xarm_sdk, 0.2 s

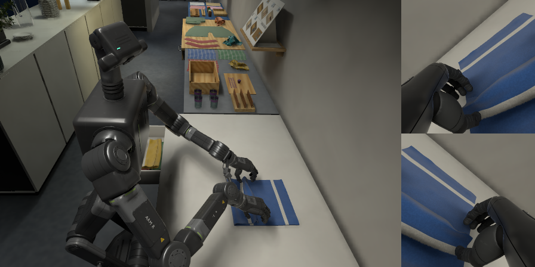R 513 -109 838, 21 0 -98, 98 1 21, 38, tips 15 20 124, 21 73 125, 4 74 125, -12 73 121, -28 76 109. L 509 85 837, 21 1 -98, -98 -1 -21, 38, tips 15 -20 124, 21 -73 126, 4 -73 125, -13 -74 121, -28 -76 109. Base. Camera 233 -725 1731, 5 79 -61, 100 -3 4
right.set_servo_cartesian([513.3, -109.4, 838.0, 167.6, -0.1, 90.6])
right.set_gripper_position(337)
right.move_thumb(15.1, 20.3, 124.4)
right.move_index(21.1, 73.1, 125.3)
right.move_middle(4.0, 73.6, 125.5)
right.move_ring(-12.5, 73.5, 121.4)
right.move_little(-27.5, 75.5, 109.1)
left.set_servo_cartesian([508.9, 84.7, 837.4, -168.0, 0.3, -89.2])
left.set_gripper_position(338)
left.move_thumb(15.4, -20.1, 124.0)
left.move_index(20.9, -73.1, 125.5)
left.move_middle(4.3, -73.5, 124.9)
left.move_ring(-12.8, -73.8, 121.2)
left.move_little(-27.6, -75.9, 109.3)
base.move(0.0, 0.0, 0.0)

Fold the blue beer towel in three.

right.set_servo_cartesian([517.8, -110.2, 837.9, 168.1, 0.0, 90.6])
right.set_gripper_position(340)
right.move_thumb(15.0, 20.5, 124.1)
right.move_index(21.1, 72.9, 125.3)
right.move_middle(4.2, 73.9, 125.5)
right.move_ring(-12.5, 73.5, 121.3)
right.move_little(-27.5, 75.6, 109.1)
left.set_servo_cartesian([513.6, 84.6, 837.4, -168.5, 0.1, -89.2])
left.set_gripper_position(339)
left.move_thumb(15.4, -20.2, 124.0)
left.move_index(21.1, -73.6, 124.8)
left.move_middle(4.4, -73.6, 124.7)
left.move_ring(-12.7, -73.8, 121.2)
left.move_little(-27.7, -76.0, 109.3)
